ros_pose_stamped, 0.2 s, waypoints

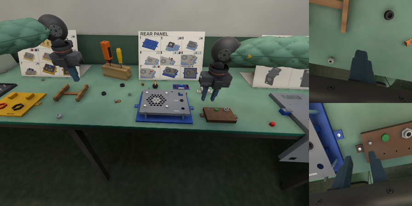R 607 -210 100, 0 0 -100, 0 -100 0, 30. L 659 402 149, 0 0 -100, 0 -100 0, 0. Base. Head 3 41. Camera 144 6 468, 75 4 -66, 5 -100 0
right_pose: {position: {x: 0.6075, y: -0.2105, z: 0.0999}, orientation: {x: -1.000, y: -0.001, z: 0.000, w: 0.001}}
right_gripper: {position: 0.0303}
left_pose: {position: {x: 0.6590, y: 0.4021, z: 0.1493}, orientation: {x: 1.000, y: 0.002, z: 0.000, w: 0.001}}
left_gripper: {position: 0.0000}
base: {forward: 0.0000, left: 0.0000, turn_left: 0.000}
head: {pan: 0.052, tilt: 0.716}

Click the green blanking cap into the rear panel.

right_pose: {position: {x: 0.6125, y: -0.2538, z: 0.0928}, orientation: {x: -1.000, y: -0.001, z: 0.000, w: -0.001}}
left_pose: {position: {x: 0.6589, y: 0.4017, z: 0.1494}, orientation: {x: 1.000, y: 0.002, z: 0.000, w: 0.001}}
left_gripper: {position: 0.0002}
head: {pan: 0.054, tilt: 0.716}
